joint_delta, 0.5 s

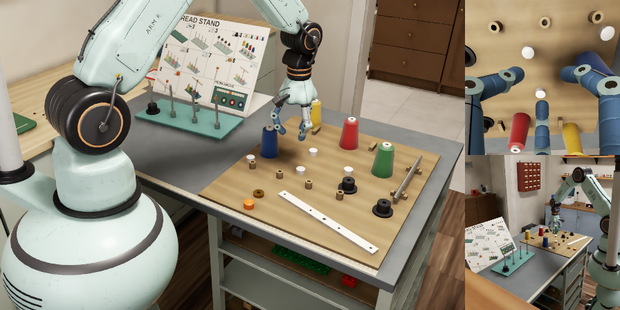R joints 18 35 99 2 42 -75, 492 -163 127, 0 0 -100, 57 82 0, 48, tips 0 -32 146, 28 16 147, -28 16 147. Torso joints 317. Base. Camera -457 -629 707, 69 49 -53, 57 -82 -2

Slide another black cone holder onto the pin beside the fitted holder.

R631600388509512365500t500500500i500500500m500500500
